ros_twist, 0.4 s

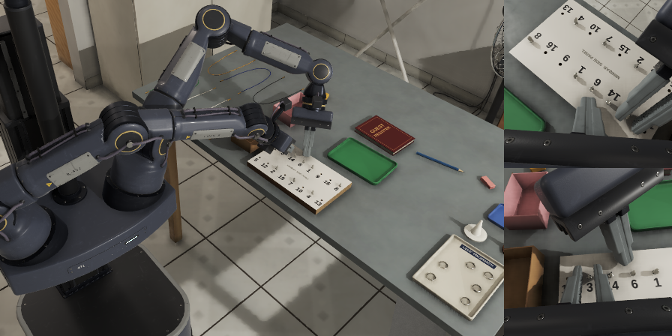R 235 538 817, -5 67 -74, 100 8 0, 16. L 285 569 813, 35 -42 -84, -77 -63 0, 0. Camera 989 -282 1744, -54 50 -68, 65 76 4

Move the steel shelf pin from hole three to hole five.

right_twist: {linear: {x: 0.001, y: 0.000, z: 0.000}, angular: {x: 0.00, y: 0.00, z: 0.00}}
right_gripper: {position: 0.000}
left_twist: {linear: {x: 0.000, y: 0.000, z: 0.000}, angular: {x: 0.00, y: 0.00, z: 0.00}}
left_gripper: {position: 0.000}
